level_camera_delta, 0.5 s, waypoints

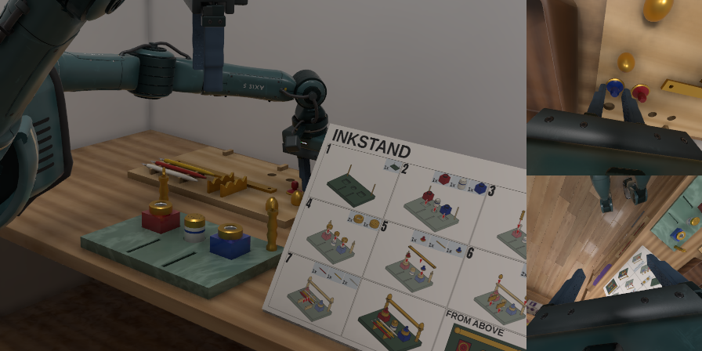R -60 211 1020, 0 100 0, -17 0 98, 110. L 119 572 1649, 12 98 14, -78 0 63, 28. Base. Camera 613, 1 32 95, 100 -3 0

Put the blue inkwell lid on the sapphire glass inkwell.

R500500500 L500502500500500500474 B500500500
